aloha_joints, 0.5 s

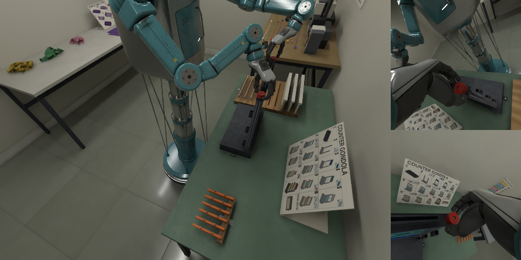R joints 39 11 -50 97 -1 -110 80, 479 -116 1143, 0 0 -100, 78 -63 0, 38, tips 15 20 124, 24 73 126, 6 73 125. L joints 64 24 -56 48 92 -103 -109, 480 215 1148, 0 0 -100, 64 77 0, 41, tips 15 -20 124, 24 -73 126, 7 -78 125. Torso joints 577. Base. Camera 502 -772 1600, -31 60 -74, 91 41 -5
[1.111, 0.423, -0.978, 0.840, 1.605, -1.789, -1.903, 0.43, 0.015, -0.020, 0.124, 0.024, -0.073, 0.126, 0.007, -0.078, 0.125, 0.684, 0.187, -0.876, 1.684, -0.026, -1.925, 1.402, 0.40, 0.015, 0.020, 0.124, 0.024, 0.073, 0.126, 0.006, 0.073, 0.125, 0.577, 0.000, 0.000, 0.000]

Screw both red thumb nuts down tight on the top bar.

[0.923, 0.681, -0.869, 1.333, 1.605, -1.388, -1.145, 0.40, 0.015, -0.020, 0.124, 0.024, -0.073, 0.126, 0.007, -0.073, 0.126, 0.684, 0.279, -0.902, 1.769, 0.070, -1.809, 1.269, 0.40, 0.014, 0.019, 0.124, 0.024, 0.073, 0.125, 0.006, 0.074, 0.125, 0.577, 0.000, 0.000, 0.000]
